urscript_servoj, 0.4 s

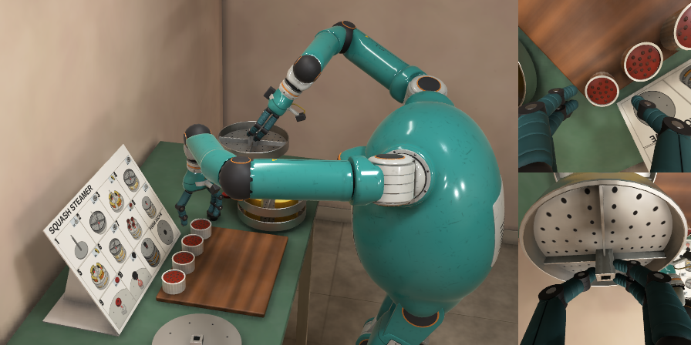R joints 106 55 -71 124 74 -82 -8, 453 -47 263, 56 14 -82, -23 97 1, 20, tips 0 -18 145, 12 19 146, -12 19 146. L joints 90 46 -79 79 -88 82 111, 539 145 80, 1 0 -100, 52 86 1, 77, tips 0 48 146, 12 -46 147, -12 -46 147. Torso joints 481. Base. Camera -160 1551 1097, 31 -82 -49, -93 -36 2
servoj([1.8529, 0.9611, -1.2436, 2.1600, 1.2890, -1.4308, -0.1410]) # right
rq_move(215) # right
set_thumb([0.000, -0.018, 0.145]) # right
set_index([0.012, 0.019, 0.146]) # right
set_middle([-0.012, 0.019, 0.146]) # right
servoj([1.5774, 0.7990, -1.3856, 1.3814, -1.5396, 1.4266, 1.9346]) # left
rq_move(100) # left
set_thumb([0.000, 0.048, 0.146]) # left
set_index([0.012, -0.046, 0.147]) # left
set_middle([-0.012, -0.046, 0.147]) # left
set_torso([0.481])
set_base([0.000, 0.000, 0.0000])

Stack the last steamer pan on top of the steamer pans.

servoj([1.8874, 0.9564, -1.2102, 2.3309, 1.3365, -1.5264, 0.0620]) # right
rq_move(244) # right
set_thumb([0.000, 0.008, 0.133]) # right
set_index([0.012, 0.000, 0.139]) # right
set_middle([-0.012, -0.002, 0.138]) # right
rq_move(98) # left
set_index([0.012, -0.047, 0.147]) # left
set_middle([-0.012, -0.047, 0.147]) # left
